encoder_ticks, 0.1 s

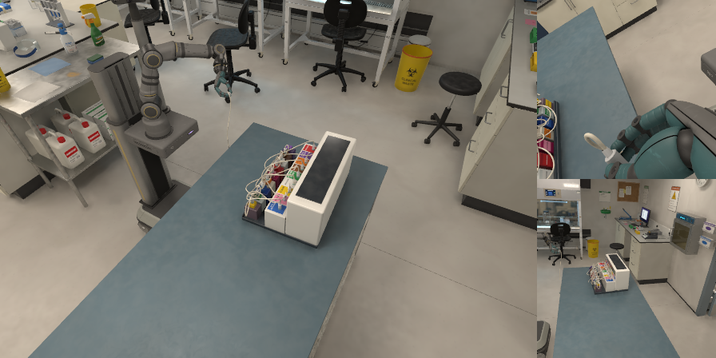R joints -41 8 12 96 132 -91 31, 422 182 1134, 89 -15 -43, -39 -76 -53, 9, tips 13 28 104, 20 49 105, 6 50 106. Torso joints 525. Base. Camera 1287 -908 1977, -35 59 -72, 86 50 -1
1586,2136,2188,3138,3545,1011,2405,9,13,28,104,20,49,105,6,50,106,525,0,0,2048

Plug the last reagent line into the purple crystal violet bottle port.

1636,2227,2145,3124,3452,1141,2406,0,15,44,98,19,42,102,5,43,103,525,0,0,2048
